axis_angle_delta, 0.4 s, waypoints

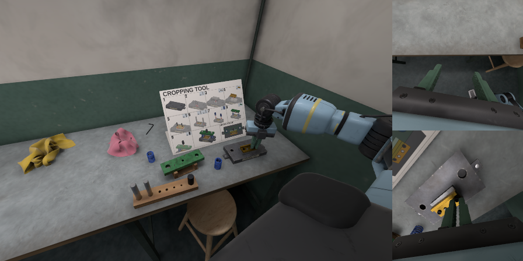R 450 -530 62, 0 0 -100, -63 -77 0, 8. L 461 330 147, 42 -20 -89, -44 -90 0, 68. Base. Head -32 39. Camera 176 -45 547, 66 -41 -63, -53 -85 0

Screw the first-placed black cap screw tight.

right position: 0.0 0.0 0.0; rotation: 0.00 0.00 -1.00 5.5; gripper: 0.0
left position: 0.0 -0.1 0.0
base: 0.0 0.0 0.0
head: 0.5 -0.1
